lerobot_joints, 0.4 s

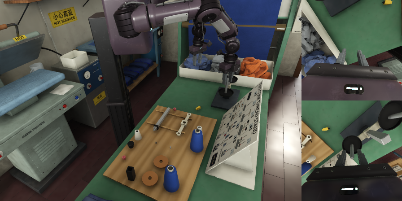R joints 98 -3 -133 66 -52 23 -140, 549 -11 181, 1 -1 -100, 83 56 0, 35. L joints 100 49 -123 114 -64 -5 -82, 408 219 201, 0 0 -100, -81 -59 0, 36. Torso joints 908. Base. Camera 235 -1002 756, -11 81 -57, 99 7 -9
{"right_j1.pos": 97.7, "right_j2.pos": -2.9, "right_j3.pos": -132.7, "right_j4.pos": 66.3, "right_j5.pos": -52.1, "right_j6.pos": 22.6, "right_j7.pos": -139.8, "right_grip.pos": 32, "left_j1.pos": 99.7, "left_j2.pos": 49.3, "left_j3.pos": -123.0, "left_j4.pos": 114.1, "left_j5.pos": -64.1, "left_j6.pos": -4.6, "left_j7.pos": -81.7, "left_grip.pos": 32, "t1.pos": 907.7, "forward.pos": 0.0, "left.pos": 0.0, "turn_left.pos": 0.0}

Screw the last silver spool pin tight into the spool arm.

{"right_j1.pos": 98.0, "right_j2.pos": -3.7, "right_j3.pos": -134.7, "right_j4.pos": 66.1, "right_j5.pos": -50.1, "right_j6.pos": 23.6, "right_j7.pos": -153.3, "right_grip.pos": 0, "left_j1.pos": 99.2, "left_j2.pos": 49.0, "left_j3.pos": -123.2, "left_j4.pos": 113.7, "left_j5.pos": -63.6, "left_j6.pos": -4.9, "left_j7.pos": -81.8, "left_grip.pos": 32, "t1.pos": 911.5, "forward.pos": -0.1, "left.pos": 0.0, "turn_left.pos": 0.0}
